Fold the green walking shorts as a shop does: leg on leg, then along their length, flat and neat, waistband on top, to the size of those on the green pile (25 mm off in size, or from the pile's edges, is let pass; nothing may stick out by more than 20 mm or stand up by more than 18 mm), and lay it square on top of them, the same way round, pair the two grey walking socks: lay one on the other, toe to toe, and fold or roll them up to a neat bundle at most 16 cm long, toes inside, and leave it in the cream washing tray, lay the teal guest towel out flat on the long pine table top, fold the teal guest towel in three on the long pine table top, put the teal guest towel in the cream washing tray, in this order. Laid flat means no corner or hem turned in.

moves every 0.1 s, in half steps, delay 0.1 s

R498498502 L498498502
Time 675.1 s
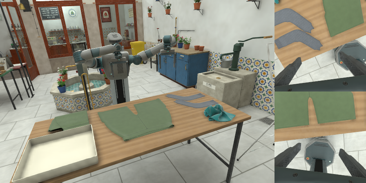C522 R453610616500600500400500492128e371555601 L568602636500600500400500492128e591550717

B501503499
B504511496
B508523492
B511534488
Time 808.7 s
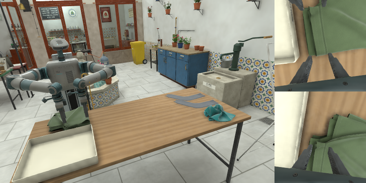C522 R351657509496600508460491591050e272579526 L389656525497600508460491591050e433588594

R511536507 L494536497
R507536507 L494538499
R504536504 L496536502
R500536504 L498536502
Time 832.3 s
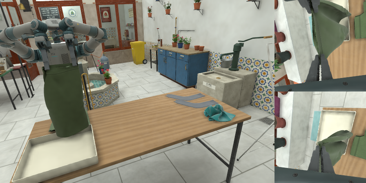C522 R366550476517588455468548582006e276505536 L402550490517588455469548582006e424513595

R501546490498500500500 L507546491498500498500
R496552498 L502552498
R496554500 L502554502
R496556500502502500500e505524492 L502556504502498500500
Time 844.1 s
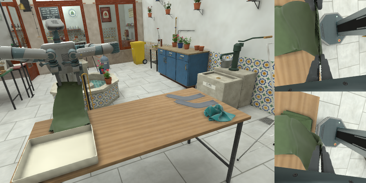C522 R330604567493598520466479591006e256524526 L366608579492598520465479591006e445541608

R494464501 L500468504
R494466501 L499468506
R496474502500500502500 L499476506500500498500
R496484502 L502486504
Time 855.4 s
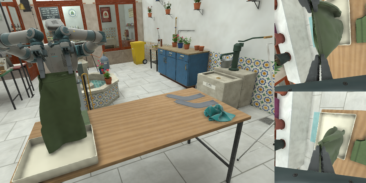C522 R359561472518587454469549581006e267510532 L395561486518587454469549581006e422518591

R493542511504500502500 L495544512
R490536523504500502500 L492536523504500502500
R485528531504500502500 L489528533506500503500e510512503
R485526535504500502500 L487524537e510506505
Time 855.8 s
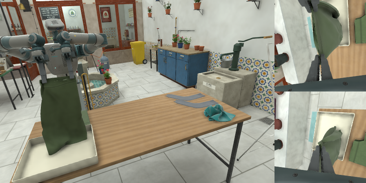C522 R359569473517588455469548582006e266513531 L395569487517588455469548582006e424522591

R485526537506500503500 L487524539506500501500
R485526537506500503500e492506497 L487526537506500501500
R485526535506500503500e492504497 L487526537508500503500
R485526537506500503500 L487526537
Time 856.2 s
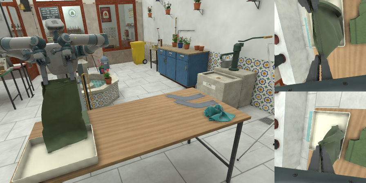C522 R356574479516589458468545583006e263514530 L392574493516589458469545584006e427523593

R482522541508500503500 L484524541508500503500
R482520545510500503500 L484522547508500503500
R480518548510500505500 L484520549510500503500
R481518551510500505500 L483518551510500503500
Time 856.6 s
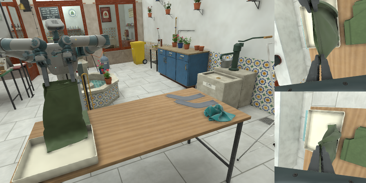C522 R354578485515591462467541585006e261514529 L390578499514591461468541585006e429524594

R481518551510500505500 L483518551512498503500
R479518550510500505500 L483518553512500503500
R479518550510500503500 L481518551510500503500
R479520550510502503500 L481518553510500503500
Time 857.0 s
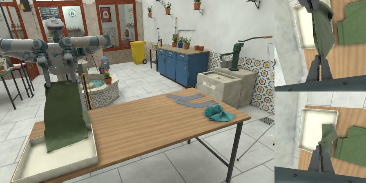C522 R352581492513593466466536587006e259515529 L388581506513593466467536587006e431525596

R479520550510500505500 L483518553510500503500
R479520550510500505500 L483518553512500503500
R479518552512500505500 L483518553512500503500e507504507
R479518554512500505500 L481516555512500503500
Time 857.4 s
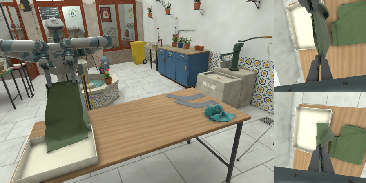C522 R349585500511595471466531589006e257515529 L385585514511595471467531589006e433527597

R479516556512500505500 L481516557512498503500
R479516556512500505500 L481514559512500505500
R479516556512500505500e494500499 L483516559512500505500
R479516558512500505500e498504498 L483516559512500505500
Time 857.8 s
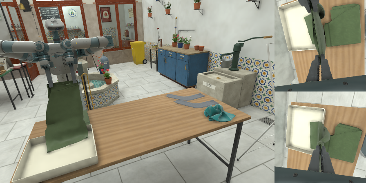C522 R346587507510597476465526590006e255516528 L382587521509597476466526590006e435527599

R479516558512500505500e498504498 L483516559512500503500
R479516558512500505500e498506498 L483514559512500503500
R479516556512500505500 L481514559512500503500
R479516554510500505500 L481514555512500503500
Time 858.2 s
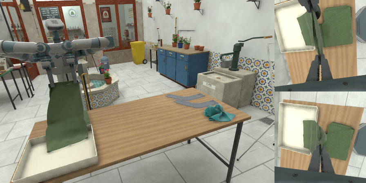C522 R343590517507598483465519592006e254516528 L379591531506598482465519592006e437528601

R484510541508502505500 L486508541
L492504525
hold
hold
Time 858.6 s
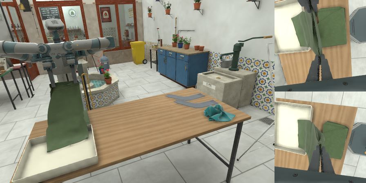C522 R342592522505599486465515593006e253517528 L377593536505599486465515592006e438529602

L500496504502500500500
hold
hold
hold
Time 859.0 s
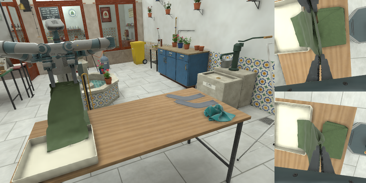C522 R341592523505599486465514593006e253517528 L377593537505599487465514593006e438529602

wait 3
R491502515504500502500 L495500514504500500500
R486506527506500503500 L490504527506500501500
R483508537508500503500 L485506537508500503500
R480508540510498503500 L482508543510500503500
R480508542510500505500 L484508543510500503500
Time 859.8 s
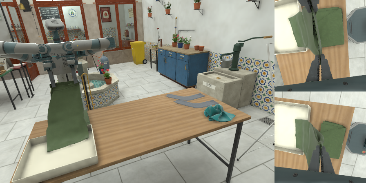C522 R341593525504599488465513593006e253517528 L377593538504599488465512593006e438530602

R480508542510500505500 L484508543510500503500e500502500
R482510543510500505500 L484508545510500503500
R482510543510500505500 L484508545510500503500
R480510542510500505500 L484508545510500503500
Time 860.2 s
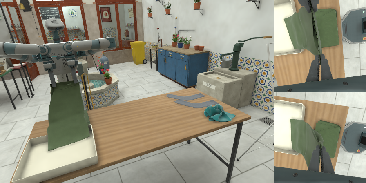C522 R338595531503600494465507593006e252518528 L374595545502600494465507593006e439530602

R480508542510500505500 L482508545512500503500
R480508542510500505500 L482508543512500503500
R480508542510500505500 L482508543512500503500
R480508542510500505500 L484508543510500503500
